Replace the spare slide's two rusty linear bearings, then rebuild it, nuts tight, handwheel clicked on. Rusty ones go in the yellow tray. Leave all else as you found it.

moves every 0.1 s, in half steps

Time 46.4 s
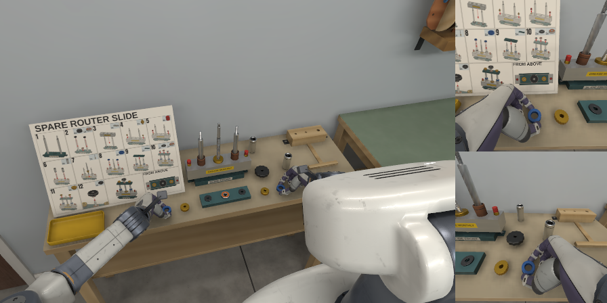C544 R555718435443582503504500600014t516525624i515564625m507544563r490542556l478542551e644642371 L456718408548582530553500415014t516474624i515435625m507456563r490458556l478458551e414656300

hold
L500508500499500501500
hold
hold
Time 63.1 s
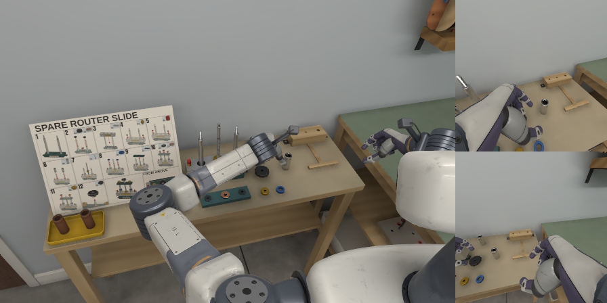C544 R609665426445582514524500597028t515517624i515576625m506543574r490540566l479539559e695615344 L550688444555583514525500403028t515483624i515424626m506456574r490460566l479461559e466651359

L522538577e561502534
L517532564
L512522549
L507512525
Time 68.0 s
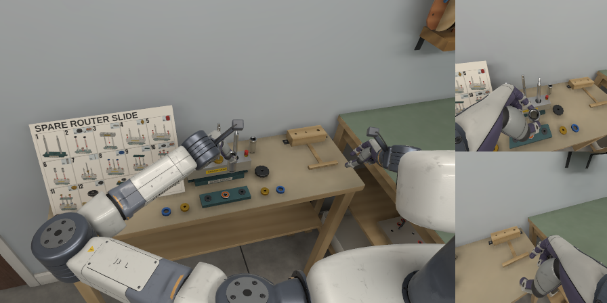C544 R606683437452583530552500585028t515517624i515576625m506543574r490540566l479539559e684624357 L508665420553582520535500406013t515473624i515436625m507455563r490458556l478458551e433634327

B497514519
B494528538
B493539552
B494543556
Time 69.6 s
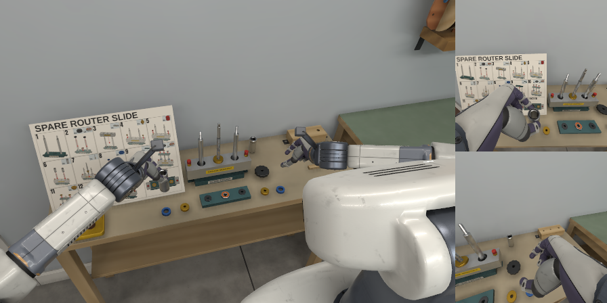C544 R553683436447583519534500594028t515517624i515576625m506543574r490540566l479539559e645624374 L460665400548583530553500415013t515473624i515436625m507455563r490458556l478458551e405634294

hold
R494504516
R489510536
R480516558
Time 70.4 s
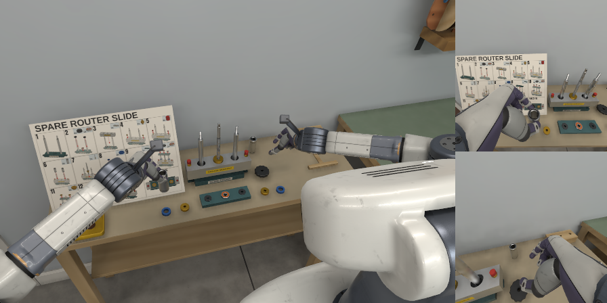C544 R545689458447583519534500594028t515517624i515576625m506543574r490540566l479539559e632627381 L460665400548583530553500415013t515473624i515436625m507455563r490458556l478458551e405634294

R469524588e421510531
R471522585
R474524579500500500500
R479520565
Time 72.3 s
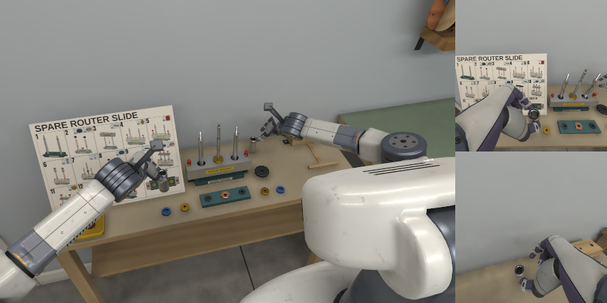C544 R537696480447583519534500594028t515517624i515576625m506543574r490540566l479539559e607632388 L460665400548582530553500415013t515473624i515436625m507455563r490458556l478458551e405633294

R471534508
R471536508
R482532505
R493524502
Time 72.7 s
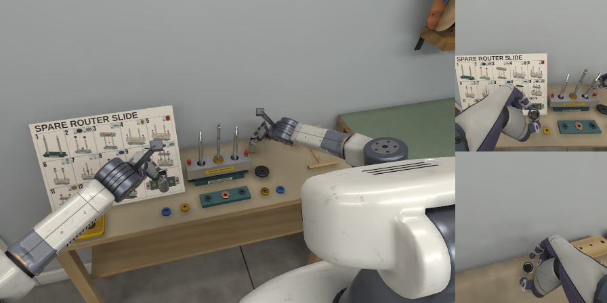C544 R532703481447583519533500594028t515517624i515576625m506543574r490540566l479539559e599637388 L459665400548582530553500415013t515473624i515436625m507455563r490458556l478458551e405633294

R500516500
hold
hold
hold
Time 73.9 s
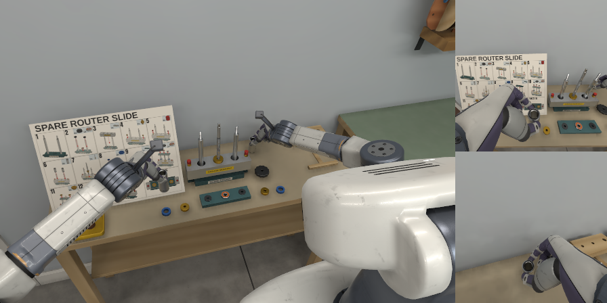C544 R532705482447583519534500594012t515527624i516564625m506544572r490540564l479539558e598638387 L460665400548582530553500415013t515473624i515436625m507455563r490458556l478458551e405633294

R500486500i502486496m500500497r500500497l501501497 L505494510
R500464500m500500497r500500497l501500498 L512484525500498500500
R500438500m500500497l500500498 L525472547
R500420500t502514496m500500497r500500497l500500498 L537460569500496500500
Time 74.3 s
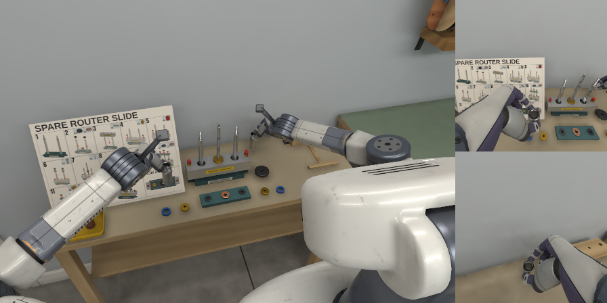C544 R532696481447583519534500594012t514527624i515564625m507544569r490540561l479539555e600635388 L463661407548582531554500416012t515472624i515435626m507455563r490457556l478458551e407634300

R497410494500498500500 L544454583500494500500
R491406483500496500500m500500497r500501497l500501498 L547450588500494500500
R482408470500494500500 L547450588500494500500
R473408459500490500500t503514496m500500497r500501498l500501498 L548448590501494501500t501486496i503515495
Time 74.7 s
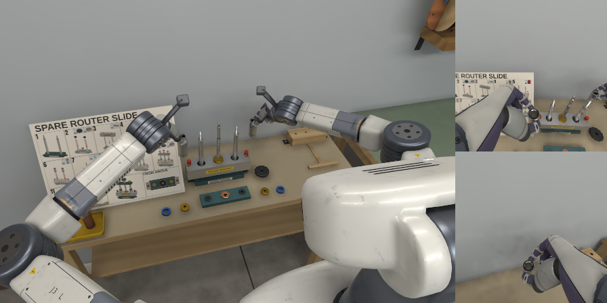C544 R529677477446583518531500595011t515527624i515564625m507544565r490541558l479540553e606624389 L473651425547582532557499418012t515472624i515435626m507455563r490457556l478458551e416633320

R467412451500488500500 L545450587501494501500e561472588
R465412446500488500500e520446496 L544452586501494501500e563464582
R465414446499488501500m500501499r499501499l500501499 L539458576500494500500
R465412446499488501500 L533464559
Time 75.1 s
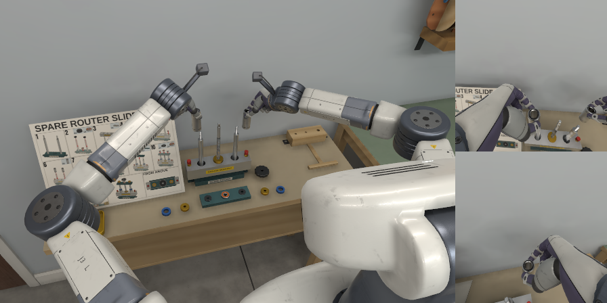C544 R522660466445582513523500597012t516527624i515564625m507544563r490541557l478541551e610614388 L481642442545583533560499420012t515473624i516436626m507455563r490457556l478458551e429627337

R466414445500488500500 L519478536501496501500
R465414446500488500500t501514496m500501499r500502499 L506490514
R468424452500490500500 L499496501
R474442463499492499500 L499498499501500499500
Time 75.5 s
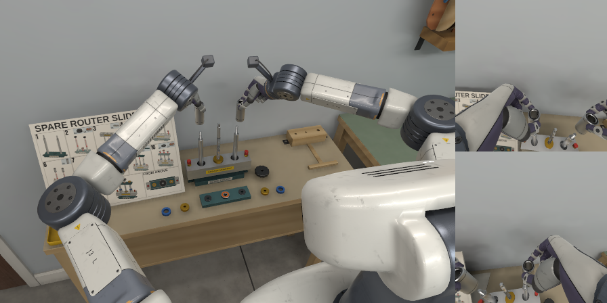C544 R515643456444582509516499599012t515527624i515564625m507545562r490543556l478542551e611605387 L483640446544583534561500421012t515473624i516436626m507455563r490457556l478458551e434625341

R483462477
R494484489
hold
hold
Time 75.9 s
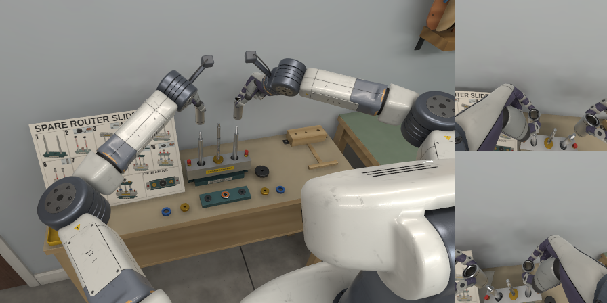C544 R514640454444583508515500599012t515527624i515564625m507545562r490543556l478542551e611603386 L483640446545582535561500421012t515473624i516436626m507455563r490457556l478458551e433625341

hold
R500512500 L499514499
R500528500 L499528501
R501536501 L500536503499500501500
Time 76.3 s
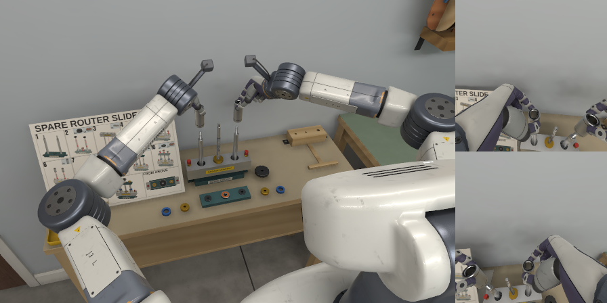C544 R514643454444583508514500599012t515527624i515564625m507545562r490543556l478542551e611604386 L483643446545582535561500421012t515473624i516436626m507455563r490457556l478458551e433627341

R500534503 L500532503
R501522501 L500520500
L499508499501500501500
hold
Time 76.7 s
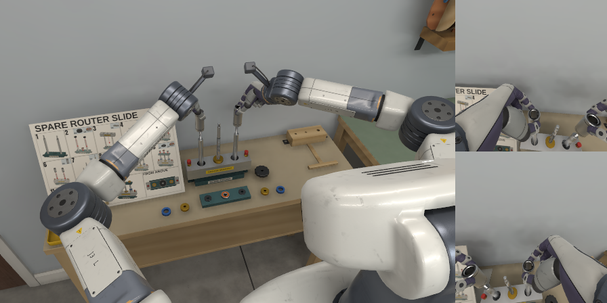C544 R514648454444583508515500599012t515527624i515564625m507545562r490543556l478542551e611606387 L483648446544583535561501421012t515473624i516436626m507455563r490457556l478458551e433629341

Lt502485496i501514496
hold
hold
R500518500 L501516499
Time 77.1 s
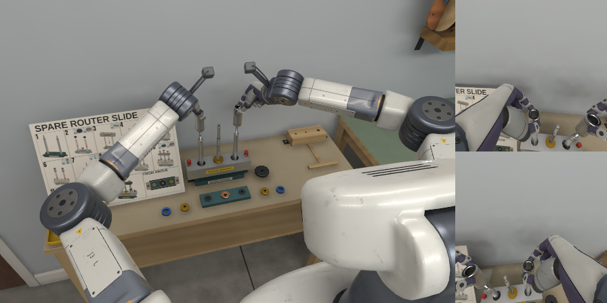C544 R514648454444583508515500599012t515527624i515564625m507545562r490543556l478542551e611606387 L483648446544583535561501421012t516473624i515436626m507455563r490457556l478458551e433629341

R499536499 L503534500
R499542499 L503544500
R499534499 L501536501
R501526499 L500526500
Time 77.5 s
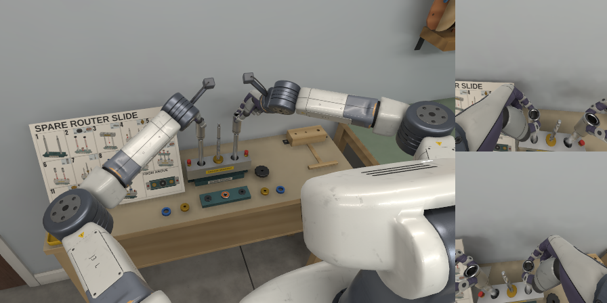C544 R513656454444583508515500599012t515527624i515564625m507545562r490543556l478542551e611610387 L483656446544583534561501421012t516473624i515436626m507455563r490457556l478458551e433633340

R501520499 L500518497
R501518499 L500520497e499504499
R499526499 L500526500
R499544499e494516503 L500542500
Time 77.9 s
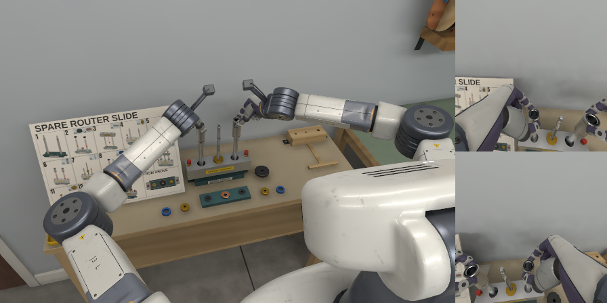C544 R513661454444583508514500599012t515527624i515564625m507545562r490543556l478542551e611612388 L483661446544583535561501421012t516473624i515436626m507455563r490457556l478458551e433635340

R500564500e494524503 L500562500
R500576500 L499578499
R501584499 L500584500
R500574500 L500576500t500486496
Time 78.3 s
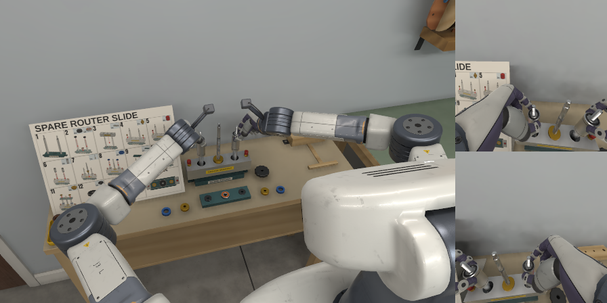C544 R514677454444583508514500599012t515528624i515564626m507545562r490543556l478542551e609619388 L483677446544583534561501421012t516473624i515436626m507455563r490457556l478458551e434642338

R501560499 L500560500
R501540499 L500540500e503514497
R501526499 L501526499
R499518499 L500516500
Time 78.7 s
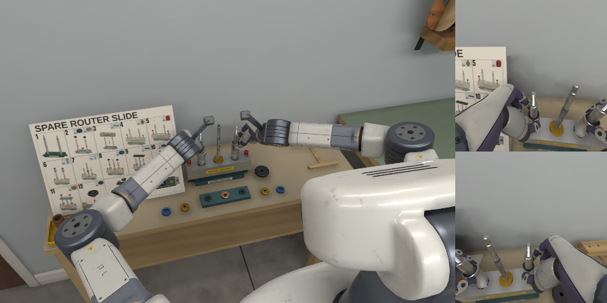C544 R514685454444583508514500599012t515528624i515564626m507545562r490543556l478542551e609625388 L483685446544583535561501421013t515473624i515436626m507455562r490457556l478458551e435646337

R500518500 L500518500
R500526500 L500526500
R501536499 L500536500
R500542500 L500542500
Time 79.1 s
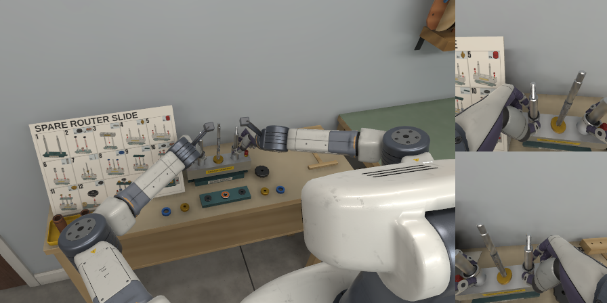C544 R514691454444583508514500599012t515528624i515565626m507545562r490543556l478542551e608628388 L483692446544583534561501421013t515473624i515436626m507455562r490457556l478458551e436649337

R500540500t503513497i502485495 L500538500
R501524499 L500524497
hold
L500500500
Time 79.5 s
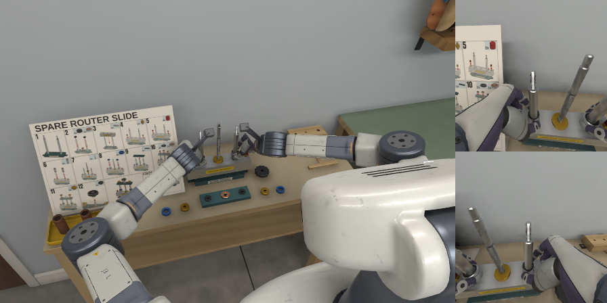C544 R514696454444583508514500599012t516527624i515564625m507545562r490543556l478542551e607631388 L483696446544583535561501421012t515473624i515436626m507455562r490457556l478458551e437652336

hold
L500500500
Lt502485496i502513496
Lt501491498i501506499m500500501
Lt501505502i500488502m500500502r500500501
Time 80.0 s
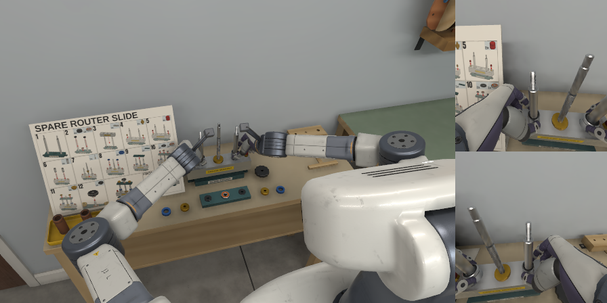C544 R514696454444583508515500599012t516527624i515564625m507545562r490543556l478542551e607631388 L483696446544583535561501421013t515473624i515436626m507455563r490457556l478458551e437652337

Lt501522503i499474502m500501507r500502504l500500501
Lt499535499i499467499m499500507r500504505l500501503
Lt500530498i501471496m499500506r500501504l501502506
Rt500514496 Lt500520496i501483496m500500506r500500503l501501504
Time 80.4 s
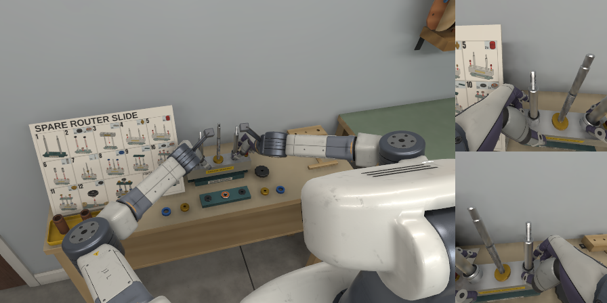C544 R514696454444583508515500599012t516528624i515564625m507545562r490543556l478542551e607631388 L483696446544583535561501421058t515503625i514404627m506456570r490460561l478460554e437652337

Li501490497r500500502
Lr500500502l500500502
R499500499 Lr500500502
Rt501510498i502490498m500500501 Lr500500502
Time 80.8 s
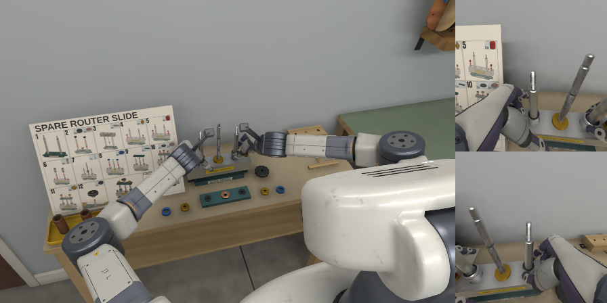C544 R513696454444583508515500599012t515528624i515564625m507545562r490543556l478542551e607631388 L483696446544583535561501421070t515512623i515397625m507456574r490460564l478460558e437652337

Rt500496502i500506502m500499503r500500501 Lr500500502l500500501
Rt500481503i499525502m500500504r500499502l500499501 Lr500500502
Rt499465500i499532500m500497507r500498506l501498505
Rt500468498i500531497m499500506l501498507 Ll501501501
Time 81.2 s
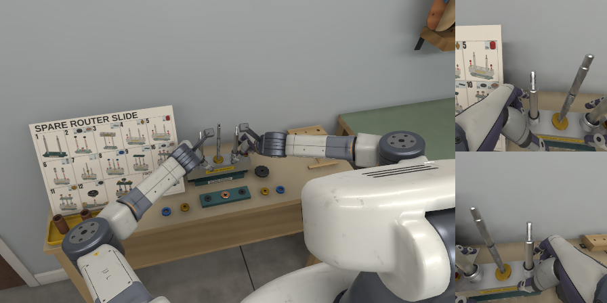C544 R513696454444583508515500599050t515503627i514592627m507543568r490541560l478540554e607631388 L483696446544583535561501421071t515512623i515397625m507456574r490460566l478460559e437652337

R501500501t500478496i501519496m499500506r500499504l500499504
Rm500500505r500500502l500500502
Rr500500502l500500502
Rr500500502
Rr500500502
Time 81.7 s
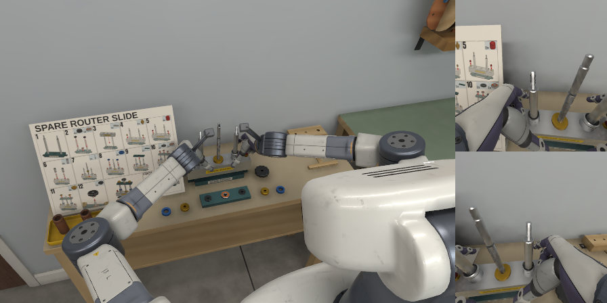C544 R514696454444583508515500599071t515488623i515606624m506543574r490541564l478539558e607631388 L483696446544583535561501421071t515512623i515397625m507456574r490460566l479461560e437652337

R503496500t500507501i500493502r500499503l501500501 L497496497t500486502i500508501
R513480498t500511501i500489502r500499502 L490480491t500484500i500512501
R529466494500498500500t500513500i500488501 L479462478t500484497i500510500e468478482
R552462488t500511497i500488496 L470454456500504500500t500489491e449472464
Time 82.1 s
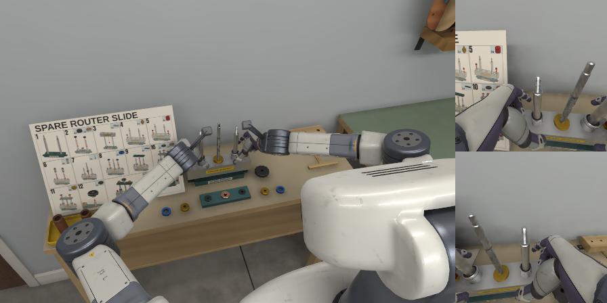C544 R516692454444583508514500599055t515499624i515595626m507543574r490540566l479539559e610629388 L481692444544583535561501421049t515496623i515409626m507456574r490460566l479461560e434650335

R568476478500498500500t500511491i500490491 L466464434499510499500t501488484i500507489e437476448
R576508470500496500500t501513484i501487483 L468494417499514499500t500490486i500511483e436492431
R576538464500494500500t501509486i501490486 L468522414499514499500t500496492i501511484e440500424
R576554464500494500500t500504496i500499499 L459546420499512499500t500497497i500502493
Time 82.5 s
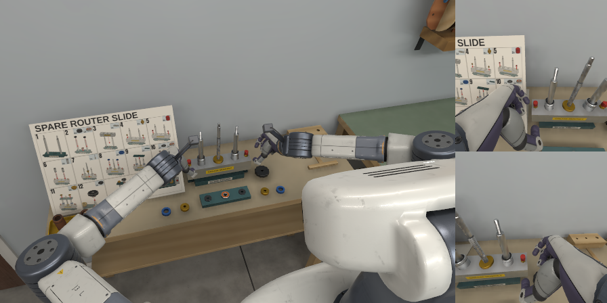C544 R531692448444583507512500599031t516515610i516578610m507543574r490540566l479539559e626628384 L474690428547583531555500416030t516484608i516421610m507456574r490460566l479461560e421647322

R576556464499494501500t499504498i499498500m500500498r500500499l500500499 L449556432t500498499i500503497
R578554465499494501500t500503498i500498498m500501500r500500501l500500501 L442562439i500501500m500500499r500500499l500500499
R576554464t499501499i500497497m500500499r500500499l500499500 L441562443i500500499m500501500r500501500l500499500
R573552464500496500500t500503499i500497498m500500498r500500497l500500498e555516463 L439562445i500501500r500501500l500499500
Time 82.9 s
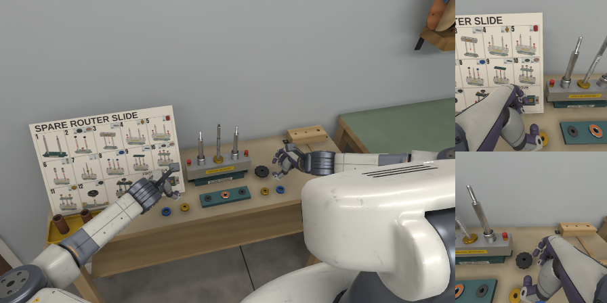C544 R545702441444582505508500600027t516518608i516576609m507544574r490540566l479539559e640633376 L464700417548583529553500415028t516482607i516423608m507456574r490460566l479461559e414650307

R568546467500494500500t500498499i500502498m500500499r500500499l500500499 L445558450r500500501l500500501
R555538475t500499500i500502500m500500501r500500501l500500501 L454548458i500502499r500499500
R539528481t500497499i500500499 L467534470
R518514492500498500500t500501499 L481518485
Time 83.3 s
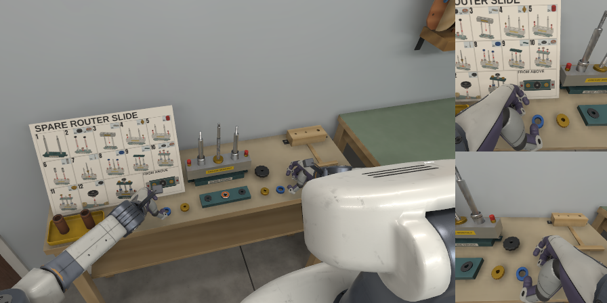C544 R559712435444582503506500600028t515517608i516577608m507543574r490540566l478539559e648636370 L453711406548583529552500415026t516482607i516425607m507457574r490460566l479461560e410650298

hold
hold
hold
R489512498 L512512505
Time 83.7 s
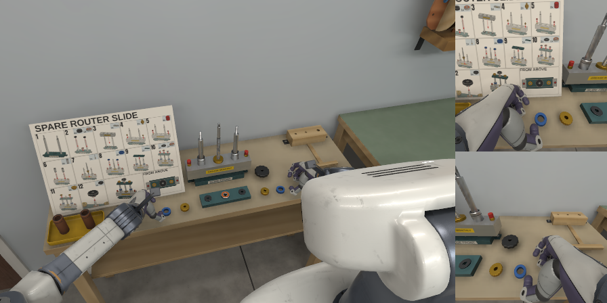C544 R559712435444582503505500600026t516518607i516575607m507543574r490540566l478539560e648636370 L452712406548583529552500415026t516482607i516425607m507457574r490460566l478461560e410650297

R474524496 L522524509
R466534496 L527534511
R466534499e478542504 L526536513
R477534498e483544498 L519534509
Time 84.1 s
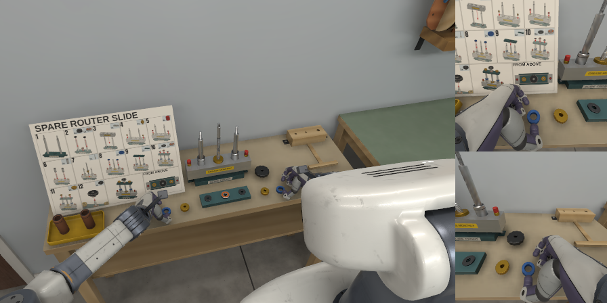C544 R553718434444583503505500600026t516518607i516575607m507543574r490540566l478539560e644642371 L457718408548583529552500415026t516482607i516425607m507457574r490460566l478461560e413656300

R490530496e491534495 L509528502
R500516500e497520494 L501516499
Re500506497
R500504500 Lm500499500
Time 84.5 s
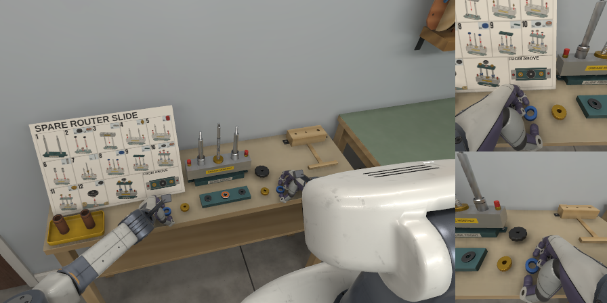C544 R552722434444583503505500600026t516518606i516575607m507543574r490540566l479539560e643647370 L458722408548583529552500415026t516482606i516425607m507457574r490460566l479461560e415658301

Ll501500499
Rt501506500i501494500 Lt501494500i501506501
Rt501512500i501488500 Lt501488500i501511501
Rt501511500i501488500 Li501512500
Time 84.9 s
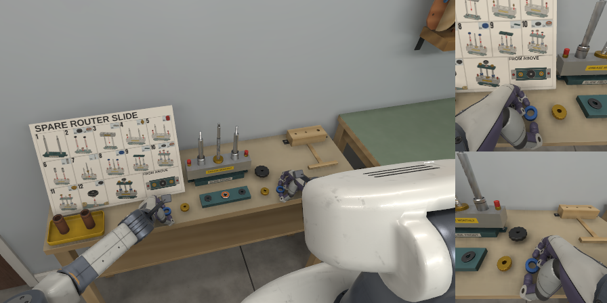C544 R552722434444583503505500600018t517523606i517570608m507543574r490540566l479539560e643647371 L458722408548583529552500415019t517477607i517430608m507456574r490460566l479461559e415658301

Ri501495500 Li501505500
Rt499496500i500499499 Lt499504500i500501499
Rt499496499i501497498m500500498r500500498l500501498 Lt499504499i501503498m500500498r500500498l500500498
R500498500t499497499m500500497r500500497l501500497 L500498503m500500497r500500497
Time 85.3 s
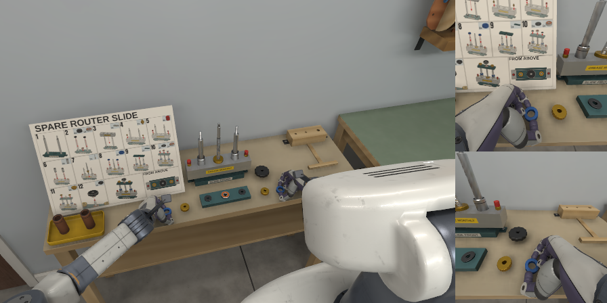C544 R552722434444583503505500600016t517524606i517566607m507543574r490540566l478539559e643647371 L458722408548583529552500415016t517476607i517434608m507456574r490460566l479461559e415658301

R499478499t500502499i501495499m500500497l501501497 L501480501t500498499i501505499m500500497r500500497l500500497
R494450500i500497500m500500497r500500497l501501498 L503458503m500500497r500500497e489476503
R480422504500502500500m500500497r500500497l500500498 L512432511i500502500m500500497r500500497l500500498e488468508
R465406506500504500500t500501500m500500497l500500498 L524418519501498499500t500499499m500500497l500499498e494470519
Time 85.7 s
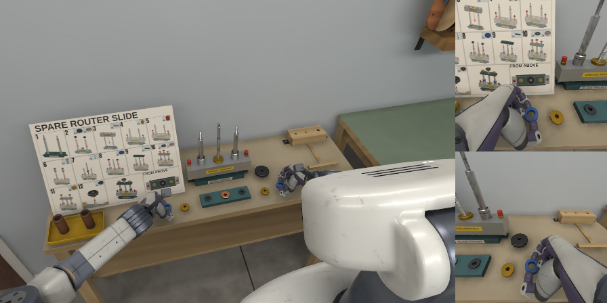C544 R551713434444583504506500600015t517525606i518565608m507544569r490540562l479540556e644642371 L459714409548583529553500415015t517475606i518435608m507456570r490460562l479461556e413654302

R449400508500504500500r500501498 L532410527500496500500r500499498
R447398508500506500500 L537410531500496500500
R445398510500506500500 L541410532500496500500
R445398507500506500500e467454527 L541412532500494500500
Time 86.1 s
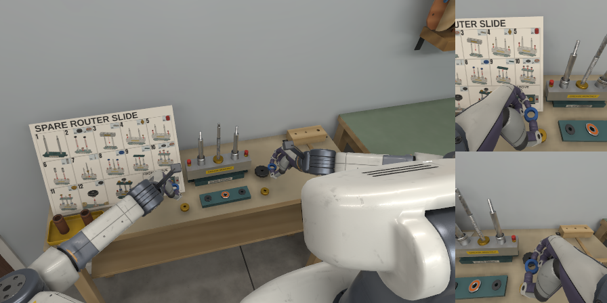C544 R540692436444582506510499600015t517524607i517565608m507543568r490541560l479540554e639633376 L466696415547583531555500417015t517475606i518435608m507456568r490459560l479460554e414649308

R444398508500504500500e460448529 L541408532
R445400510500504500500 L538410532500496500500e515470549
R440406518500506500500 L538410532500496500500e519466553
R435416530 L541412535500494500500e524468554
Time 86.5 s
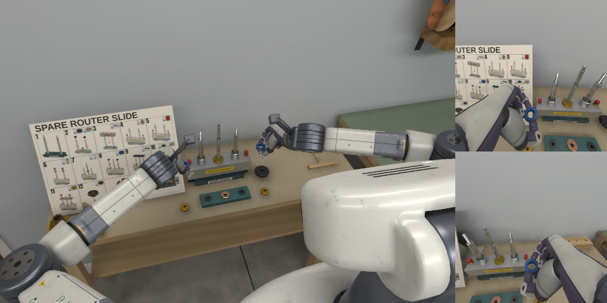C544 R529671438444582508514499599015t517524607i517565608m507543568r490541560l479540554e630623382 L475677422546582533558500419015t517475606i518435608m507456568r490459560l479460554e417644318

R430444553500502500500 L539424549e534468564
R431474570500502500500 L537440566500496500500
R441496568 L531466582
R454502556 L524486589
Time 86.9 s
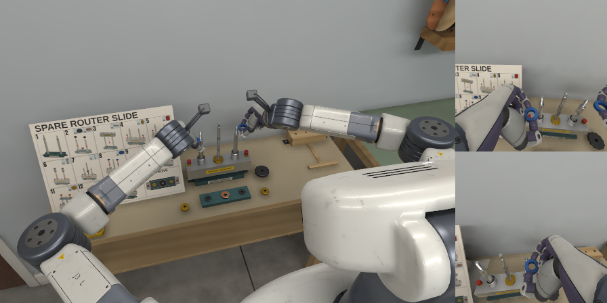C544 R515664450444583508515500599015t517524607i517565608m507543568r490541560l479540554e614620387 L482664435545583534560500420015t517475606i518435608m507456568r490459560l479460554e426638332

R477504531t500501499 L515500576
R492500512t500502499 L511500556
Rt500501499 L507502531i500503499
R501500499 Lt500498500m500500499
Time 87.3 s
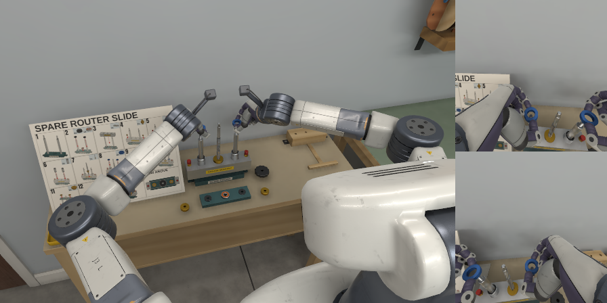C544 R512664454444582509515500599014t517525606i517565608m507543568r490541560l479540554e609620388 L485664447545583534560500420015t517475606i517435608m507456568r490459560l479460554e434638340

Lt500499500
hold
R500502500 L499504499m500500501
R501516501 L497516500
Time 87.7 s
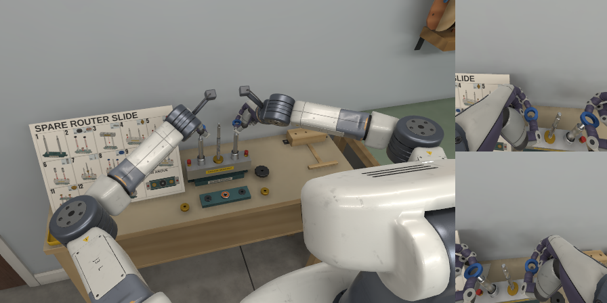C544 R512664454444582509515500599015t517525606i517565608m507543568r490541560l479540554e610620388 L485665447545583534560500420015t517475607i517435608m507456567r490459560l479460554e435638340

R500532503499500501500 L496532502500500497500
R499542504 L494542503
R499540504 L494540503e500512497
R499530501 L499530501499500499500
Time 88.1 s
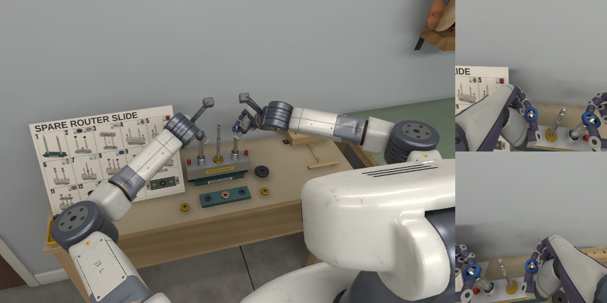C544 R512670455444582508515500599015t517525606i517565608m507543568r490541560l479540554e609624388 L484671447546582534560499420015t517475607i517435608m507456568r490459560l479460554e435641339

R501522499 L500520500
R501516499 L501516499
R500518500 L500518500
R499526501 L500526500
